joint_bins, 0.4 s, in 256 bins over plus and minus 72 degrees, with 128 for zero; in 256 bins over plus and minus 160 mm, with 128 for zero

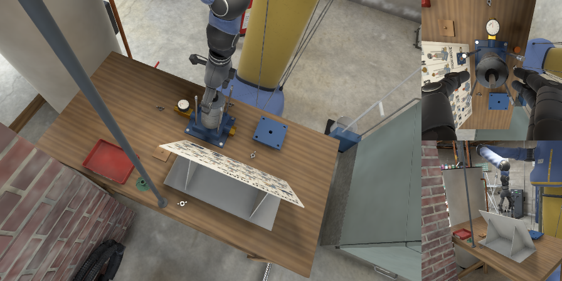R joints 100 25 -117 108 -67 3 -8, 688 -74 221, -3 -2 -100, -100 1 3, 91, tips 0 -58 176, 15 55 178, -15 56 178. Torso joints 881. Base. Camera 1148 63 900, -40 -11 -91, -39 92 6

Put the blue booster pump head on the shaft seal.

132 125 131 131 126 132 133 226 128 118 128 128 139 128 128 139 128 129 128 128 128
